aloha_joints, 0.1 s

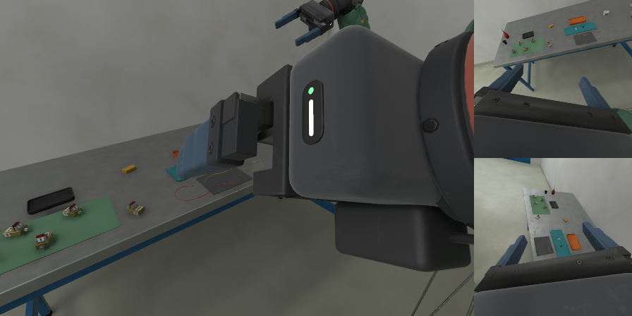R joints -1 45 49 142 -104 85 -22, 504 -509 482, 88 26 -40, 43 -79 43, 110. L joints 21 24 0 140 63 -91 150, 611 167 371, 53 -69 -49, -85 -39 -36, 110. Torso joints 793. Camera 619 333 463, 7 -90 -43, -100 -5 -5
[0.371, 0.418, -0.008, 2.438, 1.107, -1.593, 2.623, 1.00, -0.020, 0.786, 0.860, 2.486, -1.817, 1.491, -0.384, 1.00, 0.793]

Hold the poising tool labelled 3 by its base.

[0.371, 0.418, -0.008, 2.437, 1.108, -1.593, 2.622, 1.00, -0.018, 0.789, 0.789, 2.498, -1.897, 1.469, -0.324, 0.64, 0.793]
